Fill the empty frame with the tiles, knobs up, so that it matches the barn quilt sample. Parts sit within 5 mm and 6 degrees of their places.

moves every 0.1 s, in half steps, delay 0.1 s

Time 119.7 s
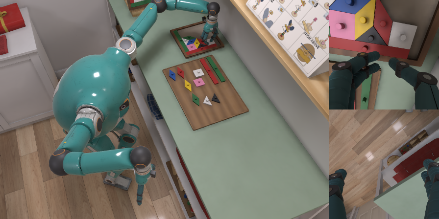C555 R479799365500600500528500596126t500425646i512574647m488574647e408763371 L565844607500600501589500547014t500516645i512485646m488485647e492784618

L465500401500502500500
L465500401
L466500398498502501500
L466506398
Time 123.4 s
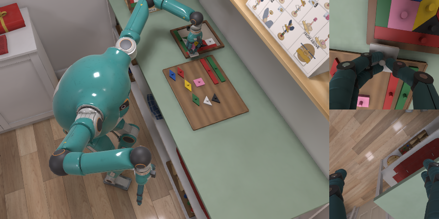C555 R479799365500600500528500596126t500425646i512574647m488574647e408763371 L541844592500600500589500545002t500511645i512490646m488492646e475781625

L478500595500498500500
L477500598
L479500597
L478500595
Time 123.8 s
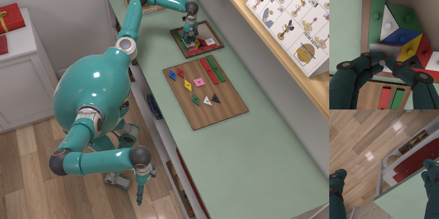C555 R479799365500600500528500596126t500425646i512574647m488574647e408763371 L536844613500600500589500546002t500511645i512490646m488492646e464781628

L479500594501498502500e474504504
L481504586
L484510572
L487514551502498499500
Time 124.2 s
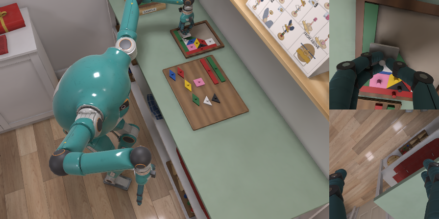C555 R479799365500600500528500596126t500425646i512574647m488574647e408763371 L531845633499600500588501547002t500511645i512490646m488492646e458781629

L493514530
L497508514
hold
hold
